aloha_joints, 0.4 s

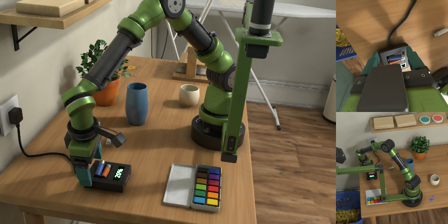R joints -40 41 13 90 -41 74 41, 310 303 41, 0 -26 -97, 2 -97 26, 78. Camera 36 1024 593, 11 -88 -45, -99 -15 6
[-0.697, 0.720, 0.231, 1.578, -0.721, 1.289, 0.712, 0.83]

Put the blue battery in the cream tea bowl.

[-0.530, 0.589, 0.353, 1.740, -0.599, 1.073, 0.507, 0.40]
